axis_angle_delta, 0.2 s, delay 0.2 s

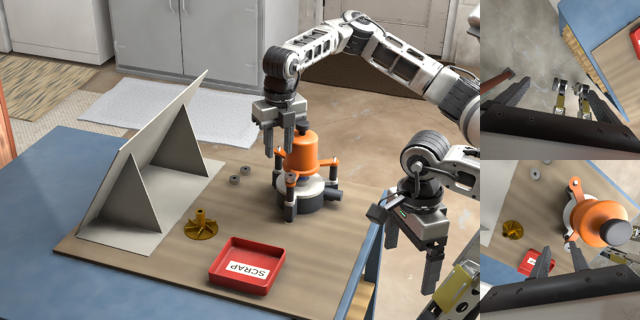R 484 -262 195, 0 -1 -100, -99 -11 0, 36. L 433 213 233, 0 0 -100, 0 -100 0, 110. Base. Camera 949 947 963, -25 -81 -52, -95 30 -1

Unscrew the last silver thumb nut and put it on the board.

right position: -2.1 2.5 -3.1; rotation: 0.01 0.00 -1.00 23.1
left position: 0.0 0.0 0.0
base: 0.0 0.0 0.0
